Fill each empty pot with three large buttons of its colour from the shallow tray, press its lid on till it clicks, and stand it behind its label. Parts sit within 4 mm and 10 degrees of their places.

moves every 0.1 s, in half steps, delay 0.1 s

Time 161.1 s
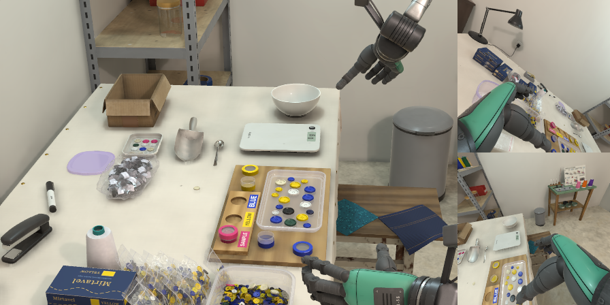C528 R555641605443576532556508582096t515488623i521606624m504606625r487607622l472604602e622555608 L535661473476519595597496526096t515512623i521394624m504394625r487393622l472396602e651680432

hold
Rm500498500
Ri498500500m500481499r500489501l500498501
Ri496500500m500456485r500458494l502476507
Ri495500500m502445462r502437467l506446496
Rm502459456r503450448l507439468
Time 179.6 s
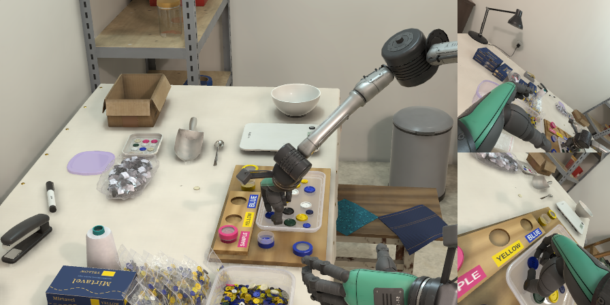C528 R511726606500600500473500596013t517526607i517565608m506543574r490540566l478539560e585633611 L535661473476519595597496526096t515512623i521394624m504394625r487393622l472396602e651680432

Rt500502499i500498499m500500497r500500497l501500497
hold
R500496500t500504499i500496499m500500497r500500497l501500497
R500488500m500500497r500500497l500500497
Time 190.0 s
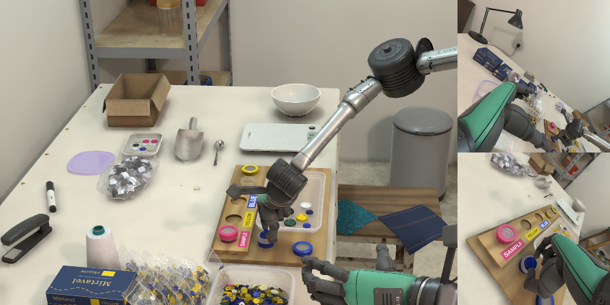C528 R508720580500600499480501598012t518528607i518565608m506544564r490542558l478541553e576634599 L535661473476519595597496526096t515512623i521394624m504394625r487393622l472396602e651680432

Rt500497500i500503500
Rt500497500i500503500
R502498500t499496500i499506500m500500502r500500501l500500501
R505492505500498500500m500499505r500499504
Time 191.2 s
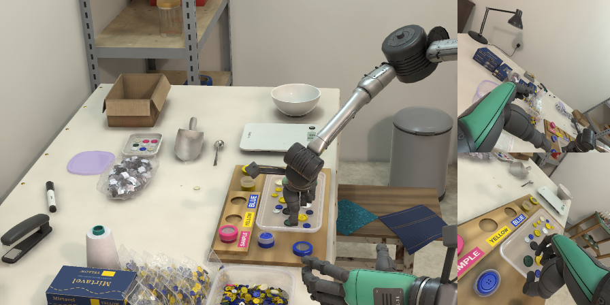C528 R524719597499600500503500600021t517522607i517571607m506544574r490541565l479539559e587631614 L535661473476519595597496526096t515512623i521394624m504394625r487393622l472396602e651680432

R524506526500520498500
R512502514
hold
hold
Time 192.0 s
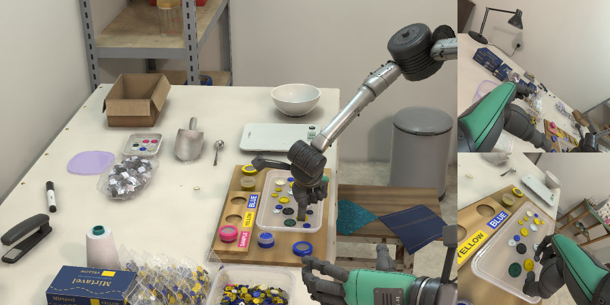C528 R528723602500600500514500599021t517522607i517571607m506544574r490540566l479539559e589632614 L535661473476519595597496526096t515512623i521394624m504394625r487393622l472396602e651680432

R500520502
R500516500
R500510500
R500506500500502500500
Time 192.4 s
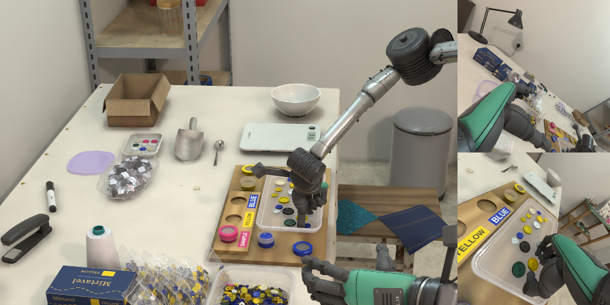C528 R528726602500600500514500599021t517522607i517571607m506544574r490540566l479539559e588634613 L535661473476519595597496526096t515512623i521394624m504394625r487393622l472396602e651680432

hold
Ri500500501
R500502500
hold
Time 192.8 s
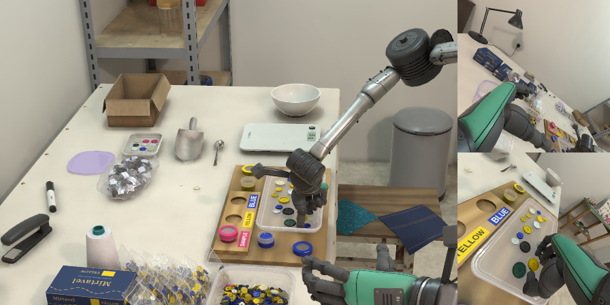C528 R528726602500600500515500599021t517522607i517571608m506544574r490540566l479539559e588634613 L535661473476519595597496526096t515512623i521394624m504394625r487393622l472396602e651680432

hold
Rt500505499i500495500
Rt500505500
Ri500495500
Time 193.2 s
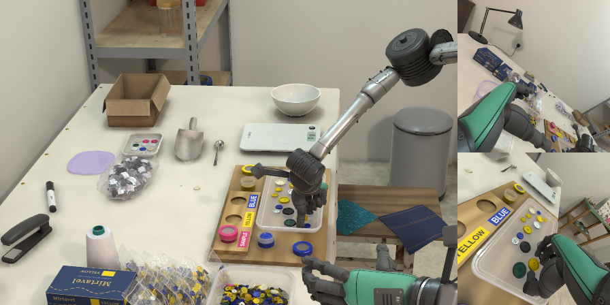C528 R528726602500600500515500599014t517526606i517567608m506544574r490540566l479539559e588634613 L535661473476519595597496526096t515512623i521394624m504394625r487393622l472396602e651680432

Rt500502500i500495500
Rt500497500i501495500
Rt500499499i500499499
Rt500503498i500498498m500500497r500500498l500500498
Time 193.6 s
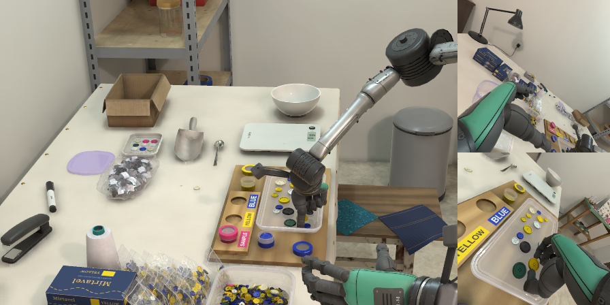C528 R528726602500600500515500599015t517524606i518564608m506544574r490540566l479539559e588634613 L535661473476519595597496526096t515512623i521394624m504394625r487393622l472396602e651680432

Ri500499499r500500497l501500497
R500494500t500504499i500497499m500500497r500500497
R500486500m500500497r500500497l501501497
R497474504500498500500m500500497r500500497
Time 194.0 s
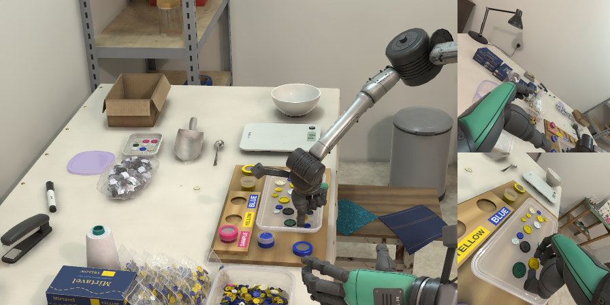C528 R528725602500600500515500599012t517527606i517565608m506544570r490540562l479539556e588634613 L535661473476519595597496526096t515512623i521394624m504394625r487393622l472396602e651680432

R492462509500492500500m500500497r500500497l500500498
R480460523500486500500i501494498m500500497r500501497l500500498
R464466543500480500500
R451478559500478500500m500500497l500501499
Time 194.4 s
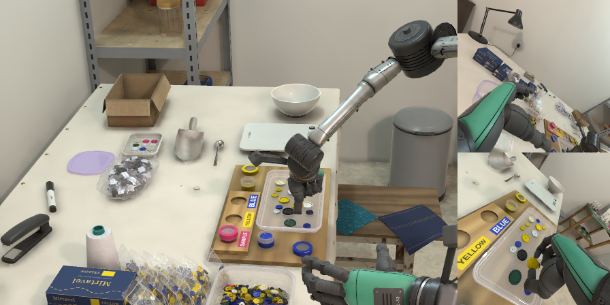C528 R524717607500600500505500600012t517527606i517565608m506544566r490541559l479540553e590630616 L535661473476519595597496526096t515512623i521394624m504394625r487393622l472396602e651680432

R446488566500476500500
R444496569500476502500m500501499r499501499l500501499
R443498571500476502500
R443498571502478502500
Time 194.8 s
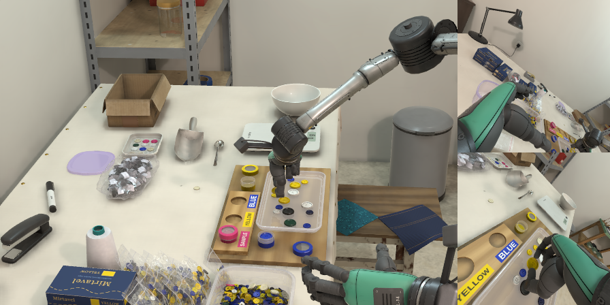C528 R512716622501600499488501599013t517527606i517565608m506545565r490542558l478541552e589628616 L535661473476519595597496526096t515512623i521394624m504394625r487393622l472396602e651680432

R442498569502478502500
R446498564500476502500
R454498555500476502500
R464498543502478502500
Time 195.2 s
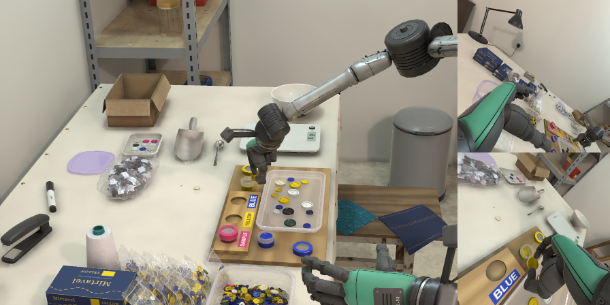C528 R501715636501600499471501596013t517527606i517565608m506545565r490542558l478541552e586630613 L535661473476519595597496526096t515512623i521394624m504394625r487393622l472396602e651680432

R475500530502482502500
R485500518500488502500
hold
hold
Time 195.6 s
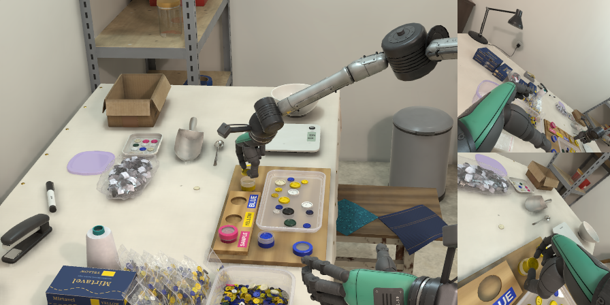C528 R498715640500600499462501593013t517527606i517565608m506545565r490542558l478541552e585630612 L535661473476519595597496526096t515512623i521394624m504394625r487393622l472396602e651680432

R500500500
hold
hold
R502512502502500500500
R504524503
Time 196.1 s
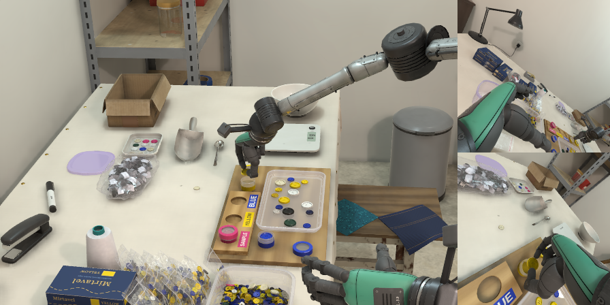C528 R498717641500600500462500593013t517527606i517565608m506545565r490542558l478541552e585631611 L535661473476519595597496526096t515512623i521394624m504394625r487393622l472396602e651680432

R504526503
R502520500
hold
hold
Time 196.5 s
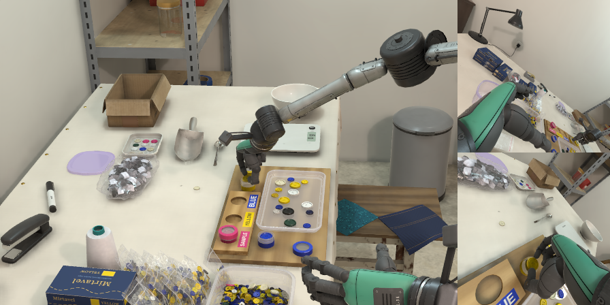C528 R498720641500600500462500593013t517527606i517565608m506545565r490542558l478541552e584633610 L535661473476519595597496526096t515512623i521394624m504394625r487393622l472396602e651680432

R500500500
hold
hold
R500500500500498500500t500502499i501496498
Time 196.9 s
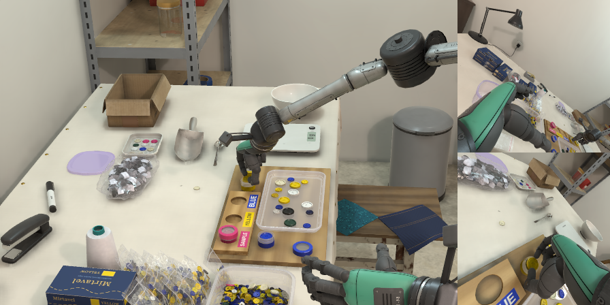C528 R498720641500600500462500593013t517527606i517565608m506545565r490542558l478541552e584633610 L535661473476519595597496526096t515512623i521394624m504394625r487393622l472396602e651680432

R500500500500496500500t500501500i500499500
R502500500500496500500t500499500i500501500
Rt500498500i500502500
R500500500t500497500i500503500
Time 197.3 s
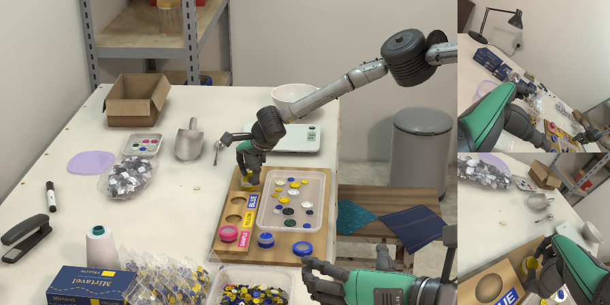C528 R498720641500600500460499592014t517527607i518566608m506545565r490542558l478541552e584633610 L535661473476519595597496526096t515512623i521394624m504394625r487393622l472396602e651680432

R500498500t499497500i499503500
R506490501500502500500t499496500i499505500m500500501r500500501l500500501
R516484501500504500500t499498500m500499505r500498503l500500503
R535486500500498500500t500499500i500502500m500500506r501497504
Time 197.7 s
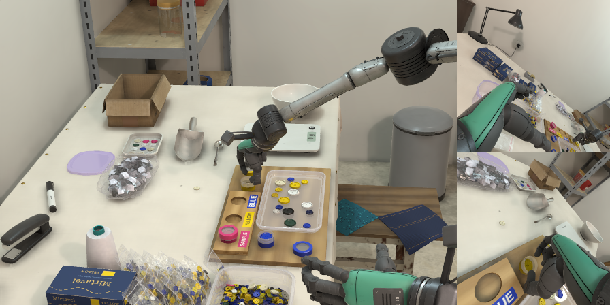C528 R500718641500600500461499592020t516522607i517571608m506544568r490540560l478541554e586632612 L535661473476519595597496526096t515512623i521394624m504394625r487393622l472396602e651680432

R555492499500490500500m500500506r500499505l500500503
R575500501500484498500m500500505r500500504l501498503e565466558
R587504499498480498500m500499503r500501503l501498503
R582506498498480500500r500500502l501499503
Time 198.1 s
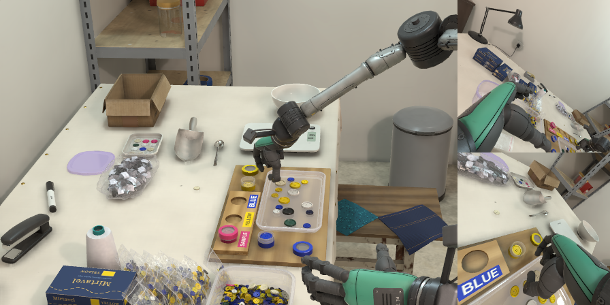C528 R514718641500600501452499588020t517522607i517571608m506544573r490540564l479539557e599625624 L535661473476519595597496525096t515512623i521394624m504394625r487393622l472396602e651680432

R569508498498480500500m500500501l500500502
R549508498498482500500r500500501
R533504499498486500500
R516502501500492498500
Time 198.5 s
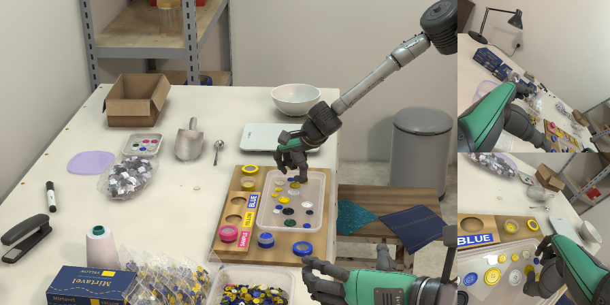C528 R526720640500600500441500581020t517522607i517571608m506544574r490540566l479539559e610622629 L535661473476519595597496526096t515512623i521394624m504394625r487393622l472396602e651680432

hold
R500500500500500500500
hold
hold
R502508498
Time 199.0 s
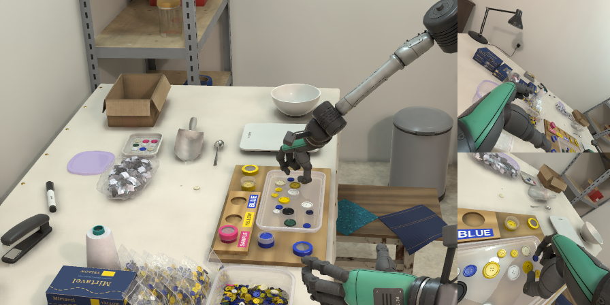C528 R526720640500600500440500580020t517522607i517571608m506544574r490540566l479539559e610622630 L535661473476519595597496526096t515512623i521394624m504394625r487393622l472396602e651680432

R503518496
R503524496
R500522498
R502516498
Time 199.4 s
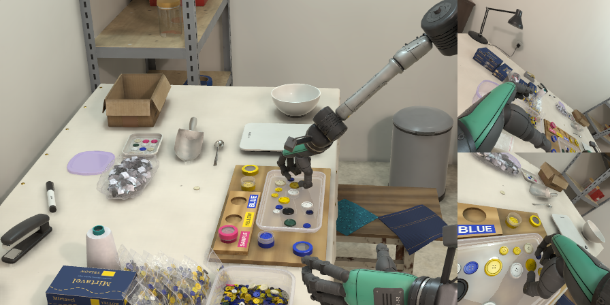C528 R527724639500600500440500580020t517522607i517571608m506544574r490540566l479539559e609624629 L535661473476519595597496526096t515512623i521394624m504394625r487393622l472396602e651680432

R502510500
hold
hold
hold
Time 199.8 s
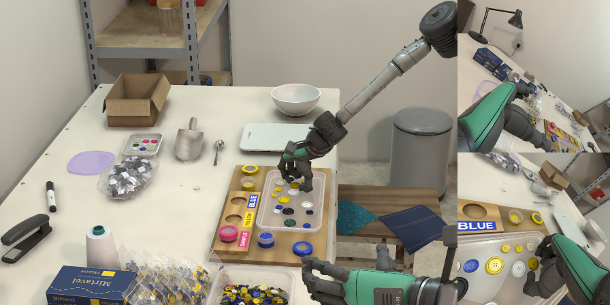C528 R527726640500600500440500580020t517522607i517571608m506544574r490540566l479539559e608624628 L535661473476519595597496526096t515512623i521394624m504394625r487393622l472396602e651680432

Rt501505500i501495500
hold
Ri500495500
Rt500502500i500495500
Rt500497500i499500500
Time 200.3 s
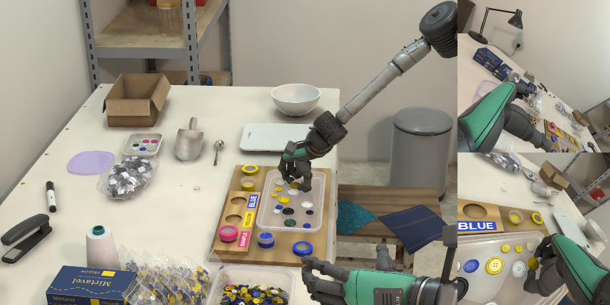C528 R527726640500600500440500580013t517527607i517566608m506544574r490540566l479539559e608624628 L535661473476519595597496526096t515512623i521394624m504394625r487393622l472396602e651680432

Rt499499499i500498499m500500499r500501499
Rt500502498i501497498m500500497r500500497l500500497
Rt500504499i501495499l501500497
R500496500i500497499m500500497r500500497
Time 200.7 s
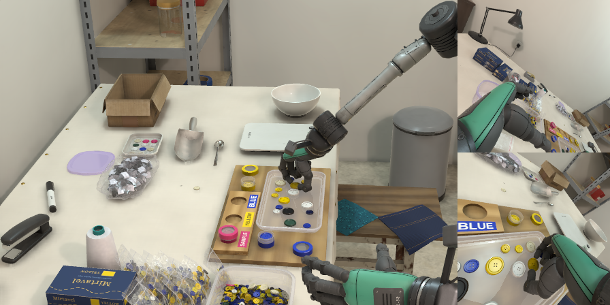C528 R527726640500600500440500580013t517526606i518565607m506544572r490540564l478539558e608624628 L535661473476519595597496526096t515512623i521394624m504394625r487393622l472396602e651680432

R500490500t500501500i500498500m500500497r500500497l501501498
R496478499500496500500t500501499m500500497r500501498
R490462500500492500500
R471456501498490500500l500500499
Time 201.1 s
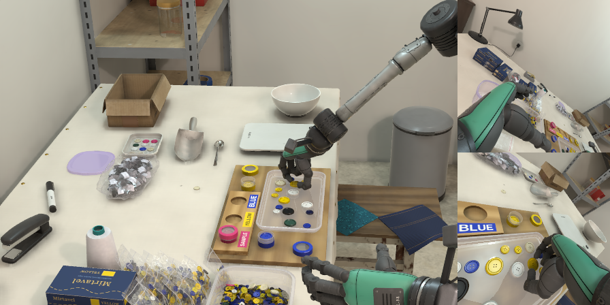C528 R526722639500600500439500579013t517526607i517565608m506544569r490540561l479540555e610623629 L535661473476519595597496526096t515512623i521394624m504394625r487393622l472396602e651680432

R445462501498486500500
R425476501500484500500
R413488499500484502500
R417494500500484502500
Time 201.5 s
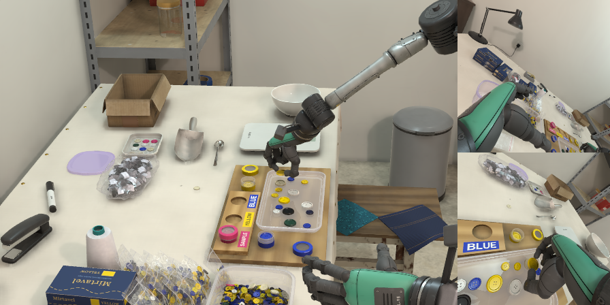C528 R512716640500600499430501571013t517527606i517565608m506544568r490541561l479540555e603624626 L535661473476519595597496526096t515512623i521394624m504394625r487393622l472396602e651680432

R429496500500482502500
R443496500500484502500t500502499i501496498
R459498501502488502500t500503499m500500499r499501499
R475498502502492500500t500502499
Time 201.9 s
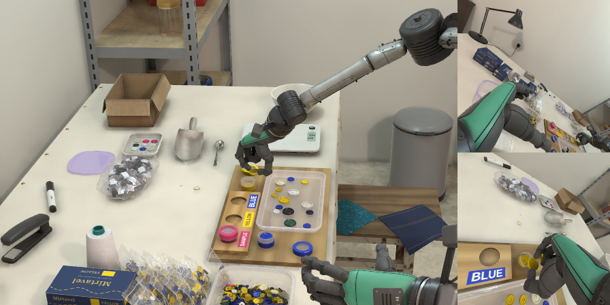C528 R500715640500600499423501564013t517527606i518565608m506544568r490541561l479540555e594627620 L535661473476519595597496526096t515512623i521394624m504394625r487393622l472396602e651680432

hold
hold
R502500500500500502500
hold
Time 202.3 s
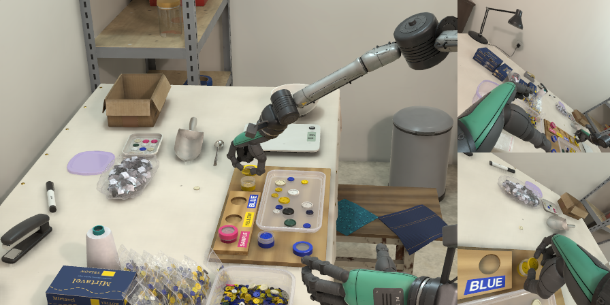C528 R498715640500600500421500562013t517527607i518565608m506544567r490541560l479540554e593627619 L535661473476519595597496526096t515512623i521394624m504394625r487393622l472396602e651680432

R500500500
R500506500
R502520500
R502526500
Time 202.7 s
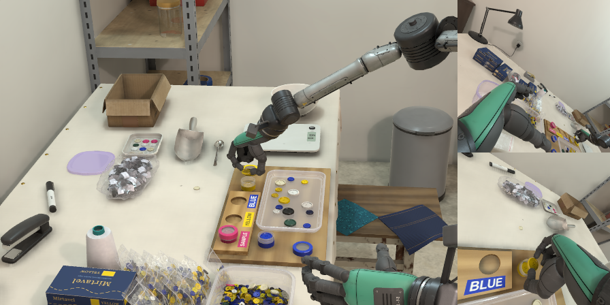C528 R498717640500600500421500562013t517527607i518565608m506544567r490541560l479540554e592628619 L535661473476519595597496526096t515512623i521394624m504394625r487393622l472396602e651680432

R502524500
R500514500
hold
R500500500
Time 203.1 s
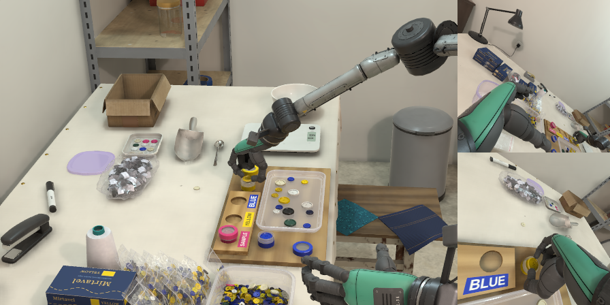C528 R498720641500600500421500562013t517527607i518565608m506544567r490541560l479540554e591630617 L535661473476519595597496526096t515512623i521394624m504394625r487393622l472396602e651680432

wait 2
R500500500500498500500t500501499i500498499
R500500500500496500500t501500500i500499500e496492499
R500498500500496500500t500499500i500501500e496492499
Rt499498500i500502500
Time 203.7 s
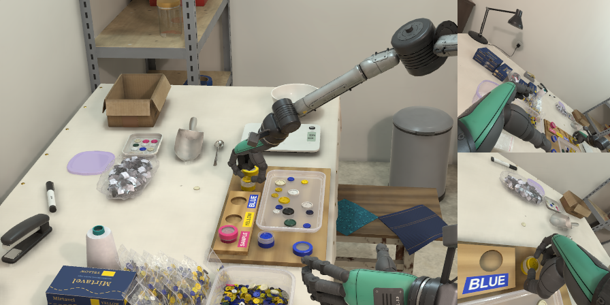C528 R498720641500600500420500560013t518527607i518565608m506544567r490541560l479540554e591629617 L535661473476519595597496526096t515512623i521394624m504394625r487393622l472396602e651680432

Rt499497500i500504500
R502500498t499496500i499506500m500500503r500500502l500500502
R505492495500502500500m500500505r500498503l500499504
R512484490500504500500m500500505r500498503
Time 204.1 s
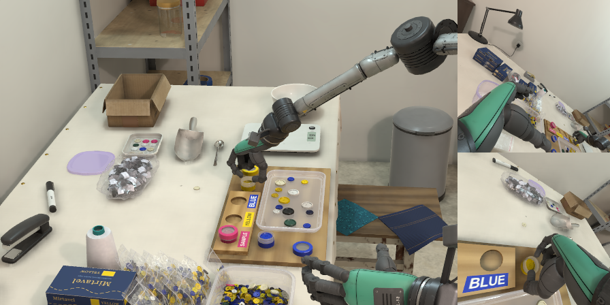C528 R498720640500600500420500560020t517522607i517571608m506544570r490541562l478540556e591629618 L535661473476519595597496526096t515512623i521394624m504394625r487393622l472396602e651680432

R526484478500498500500m500500504r500499503
R542492467500490498500l501500501
R557500453500484498500l501500501
R566504444500480500500r500501502
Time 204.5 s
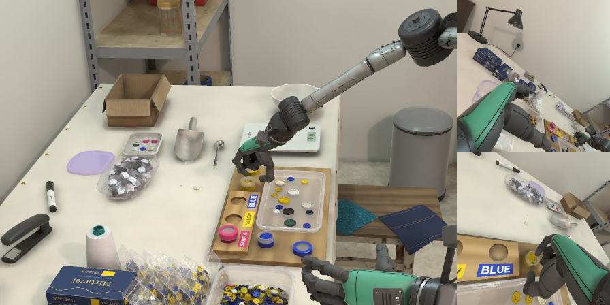C528 R505718635500600500418500557021t517522607i517572608m506544574r490540565l479539559e599625624 L535661473476519595597496525096t515512623i521394624m504394625r487393622l472396602e651680432

R564506446500478500500
R552508454500480500500
R538508466500482498500
R526506478498486498500
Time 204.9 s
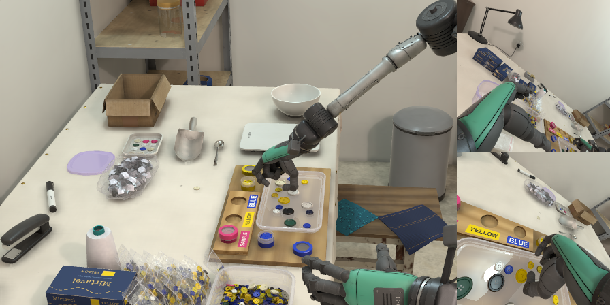C528 R518720623500600501410500543021t517522607i517572608m506544574r490540566l479539559e608623629 L535661473476519595597496526096t515512623i521394624m504394625r487393622l472396602e651680432

R512502488498492500500
hold
hold
hold
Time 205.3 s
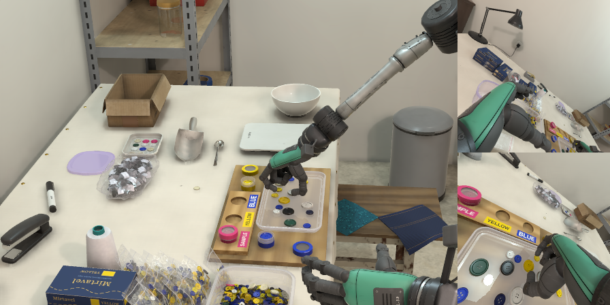C528 R519720622500600500408500539021t517522607i517572608m506544574r490540566l479539559e609622629 L535661473476519595597496526096t515512623i521394624m504394625r487393622l472396602e651680432

R500510502
R502520502
R502524502
R502522500
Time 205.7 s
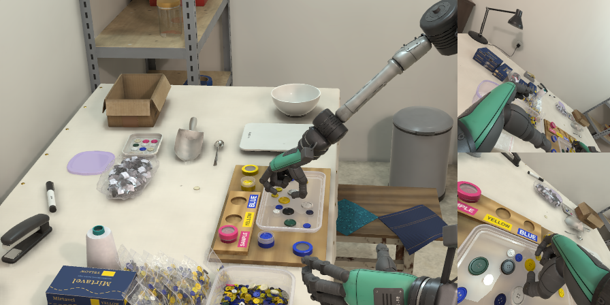C528 R519724622500600500408500539021t517522607i517572608m506544574r490540566l479539559e608624628 L535661473476519595597496526096t515512623i521394624m504394625r487393622l472396602e651680432

R500516500
R500510500
R500504500
hold
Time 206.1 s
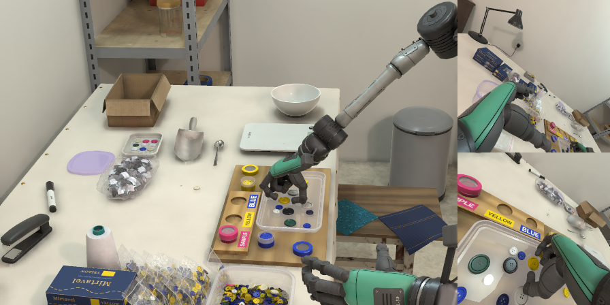C528 R519726622500600500408500539021t517522607i517572608m506544574r490540566l479539559e607625628 L535661473476519595597496526096t515512623i521394624m504394625r487393622l472396602e651680432

hold
Rt500501500
Rt501505500i501495500
hold
Ri501495500
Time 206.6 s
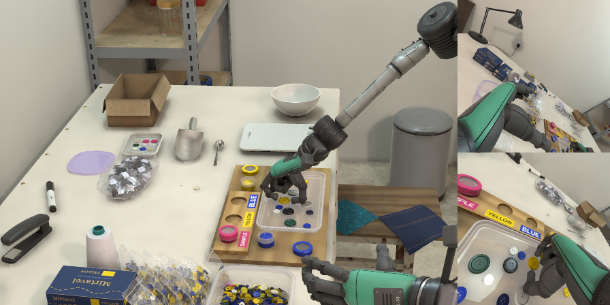C528 R519726622500600500408500539015t517525607i518567608m506544574r490540566l479539559e607625628 L535661473476519595597496526096t515512623i521394624m504394625r487393622l472396602e651680432

Ri500495500
Rt500502500i500495500
Rt500498499i500499499
Rt500501499i501498499m500500499r500500499
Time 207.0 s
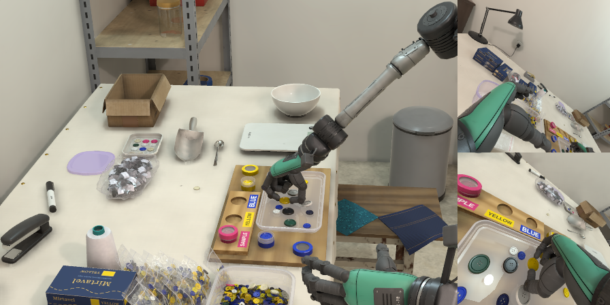C528 R519726622500600500408500539014t517526607i517565608m506544574r490540566l479539559e607625628 L535661473476519595597496526096t515512623i521394624m504394625r487393622l472396602e651680432

Rt500503498i501497498m500500497r500500497l500500497
R500498500t500503499
R500490500t500504499i500496499m500500497r500500497
R497478504t500503499m500500497r500500497l501501498
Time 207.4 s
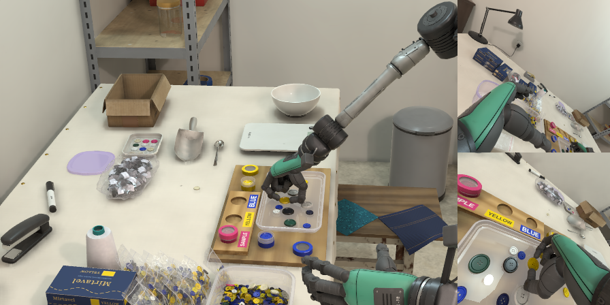C528 R519725622500600500408500539013t517527607i518565608m506544571r490540563l479539557e607624628 L535661473476519595597496526096t515512623i521394624m504394625r487393622l472396602e651680432

R493464507t500502499m500500497l501501498
R479458517t500501499i501497499m500500497r500500497l500501498
R460460534r500501498
R445472547r500501499
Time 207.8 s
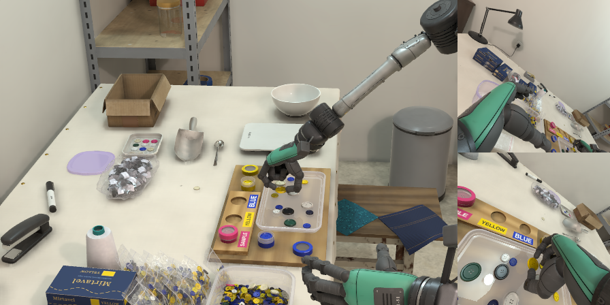C528 R515717626500600500408500540013t517527607i518565608m506544567r490541560l478541554e608622629 L535661473476519595597496526096t515512623i521394624m504394625r487393622l472396602e651680432

R436486552
R436494552500500502500
R446496546500500502500
R457498535i500496498m500500501
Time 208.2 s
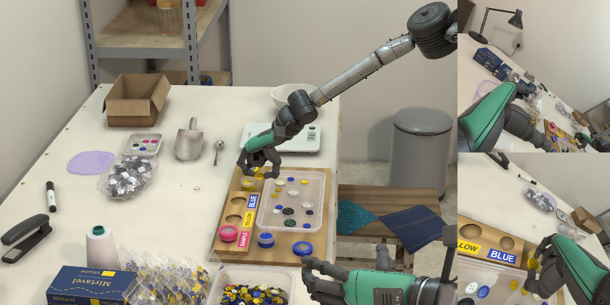C528 R502715637500600499408500539013t517527607i518565608m506544567r490541560l478541554e598624624 L535661473476519595597496526096t515512623i521394624m504394625r487393622l472396602e651680432

R469498525t500502499
R483500515i501495498m500500499r500501499
R493500507l500500499
Rt499501499i500497499m500500499
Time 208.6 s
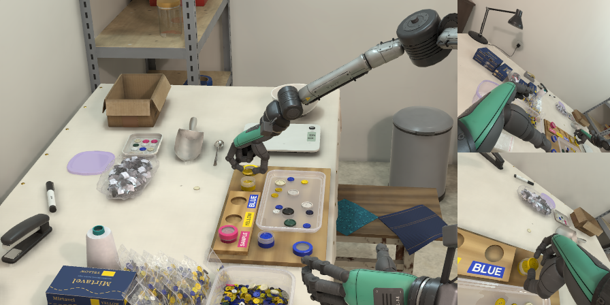C528 R498715641500600500408500539013t518527607i518565608m506544566r490542559l478541554e594626621 L535661473476519595597496526096t515512623i521394624m504394625r487393622l472396602e651680432

Rm500500501r500500501l501500500
Rl501500501
R500506500t500501499
R500518500
